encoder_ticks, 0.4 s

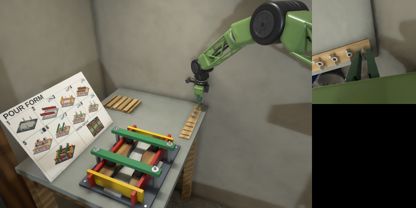R joints 19 75 57 -8 43 -39, 1074 -365 30, 6 -13 -99, 44 -89 14, 15. Torso joints 862. Base. Camera 417 516 663, 66 -55 -51, -65 -76 0
2259,2898,2693,1954,2538,1600,15,862,0,0,2048

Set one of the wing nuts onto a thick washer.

2225,2818,2833,1939,2484,1651,0,862,0,0,2048
